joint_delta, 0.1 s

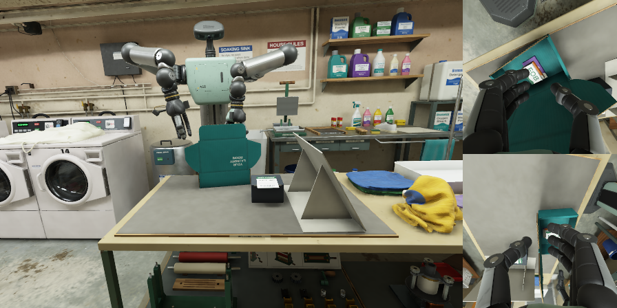R joints 105 25 -113 80 -66 23 -36, 613 -120 1077, -2 21 -98, -100 -7 1, 26, tips 0 -23 145, 23 21 146, 0 21 146, -23 21 147. L joints 100 30 -110 106 -67 3 43, 509 103 1024, 5 -9 -99, 56 83 -5, 35, tips 0 27 145, 23 -26 147, 0 -25 147, -23 -26 146. Torso joints 853. Base. Camera 1586 33 1222, -97 4 -24, 6 100 -4

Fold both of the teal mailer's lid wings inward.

R498499499498501499499499t500500501i500500500m500500500r500500500 L542571482495517555219496t500499500i500501500m500501500r500501500 T501 B500500500
